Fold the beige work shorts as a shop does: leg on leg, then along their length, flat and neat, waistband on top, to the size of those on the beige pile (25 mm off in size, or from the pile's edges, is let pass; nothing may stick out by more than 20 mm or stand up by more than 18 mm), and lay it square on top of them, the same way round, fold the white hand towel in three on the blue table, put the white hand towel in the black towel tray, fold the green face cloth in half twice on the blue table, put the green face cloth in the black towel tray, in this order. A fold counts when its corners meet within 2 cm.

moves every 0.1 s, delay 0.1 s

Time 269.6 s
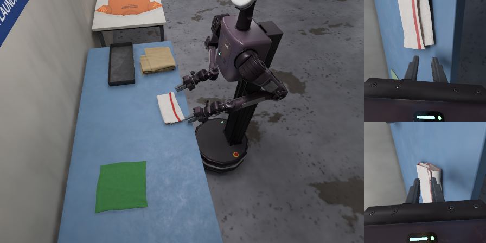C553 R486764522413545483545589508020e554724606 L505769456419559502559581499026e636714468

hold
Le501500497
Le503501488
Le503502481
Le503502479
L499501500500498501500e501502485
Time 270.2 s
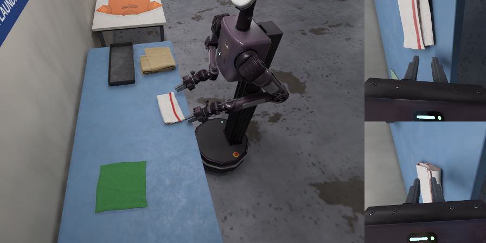C553 R486764522413545483545589508020e554724606 L505769456419559502559581499026e637715463

L498503501500497501500e499502494
L497505503500496501500e496503504
L495506503499495502500e495504511
L493505503499494503500e493504515
L492504503500493502500e491504516
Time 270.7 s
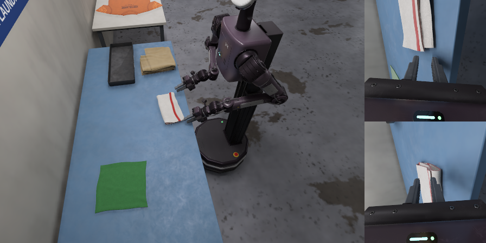C553 R486764522413545483545589508020e554724606 L503771457417556496556583502026e636716462

L491503502500493502500
L490501501500494501500
L490500500500496501500
L490500500500498500500
L490500499500499500500
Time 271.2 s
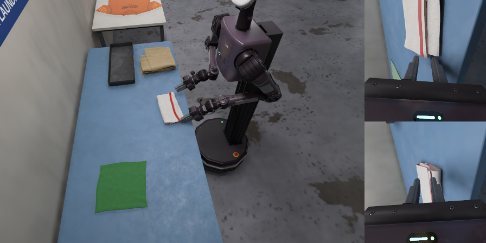C553 R486764522413545483545589508020e554724606 L497772458417554488554584508026e630719469

L491500498
L492499497
L494500497
L497500498
hold
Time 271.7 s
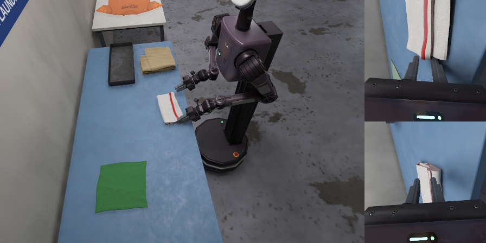C553 R486764522413545483545589508020e554724606 L493772457417554487554584508026e626722470

hold
L500497500
L500495500500500501500
L500494501500500502500
L501494501499500503500
L500493500499500503500
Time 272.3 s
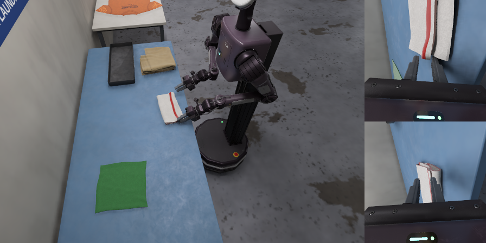C553 R486764522413545483545589508020e554724606 L492771457416553487553585508026e626722470

L500492500500500503500
L499492501500500503500
L499494501499500503500
L499495500
L500496500500500502500
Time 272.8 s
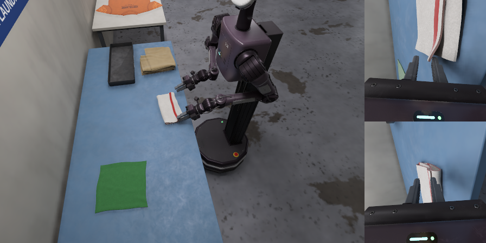C553 R486764522413545483545589508020e554724606 L491767458414548486548588507026e627721470

hold
L501500500
hold
hold
L500499501
L500499503
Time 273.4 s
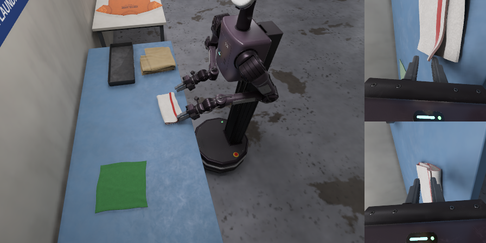C553 R486764522413545483545589508020e554724606 L491766458413547486546588507026e627721470

L500500504
L499500505
L499500505
L500500503
hold
